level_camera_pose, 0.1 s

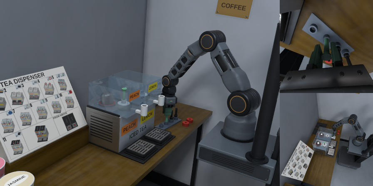R 191 650 1558, 0 100 0, -23 0 97, 22. Base. Camera 733, 2 33 94, 100 -6 0
R548663640500600500477500597022 B500500500

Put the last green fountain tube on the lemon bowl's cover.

R548651640500600500477500597000
